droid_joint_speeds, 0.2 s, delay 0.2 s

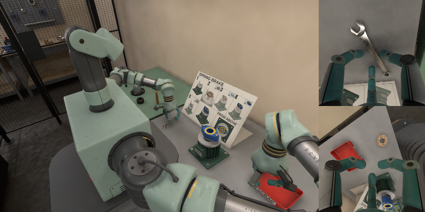R joints 95 63 -93 126 -122 109 86, 392 -293 194, 0 0 -100, -53 85 0, 30, tips 0 -23 132, 20 12 133, -20 12 133. L joints 67 61 -88 105 -129 85 127, 442 331 23, 2 -7 -100, -28 96 -8, 44, tips 0 30 147, 26 -15 147, -26 -15 147. Torso joints 452. Base. Camera -18 -445 758, 36 74 -57, 86 -50 -10

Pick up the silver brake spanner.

[0.00, 0.00, 0.00, 0.00, 0.00, 0.00, 0.00, 0.79, 0.000, 0.000, 0.000, 0.000, 0.000, 0.000, 0.000, 0.000, 0.000, -0.05, -0.02, 0.00, -0.03, -0.01, -0.05, 0.01, 0.69, 0.000, 0.000, 0.000, 0.000, 0.000, 0.000, 0.000, 0.000, 0.000, 0.000, 0.000, 0.000, 0.00]
